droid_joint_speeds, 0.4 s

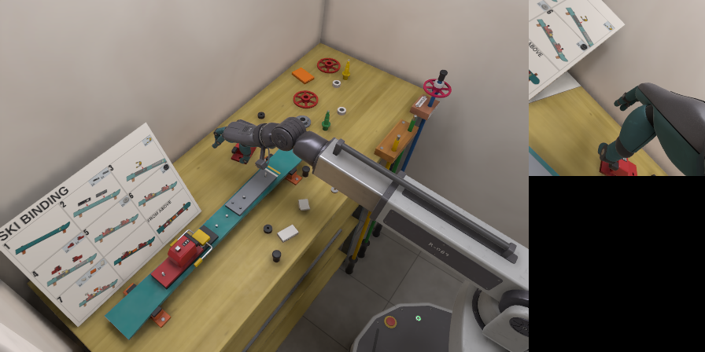R joints 17 96 149 11 -39 -16, 824 -191 119, 35 -9 -93, 93 -10 35, 73, tips 15 3 122, 24 91 123, 6 92 123, -9 31 79, -18 32 70. Torso joints 550. Base. Camera 456 515 1019, 21 -58 -79, -94 -35 0

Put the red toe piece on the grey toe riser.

[0.28, 0.00, 0.184, 0.16, -0.70, -0.34, 0.21, 0.000, 0.000, 0.000, 0.000, 0.000, 0.000, 0.000, 0.000, 0.000, 0.000, 0.000, 0.000, 0.000, 0.000, 0.000, 0.000, 0.000, 0.000, 0.000]
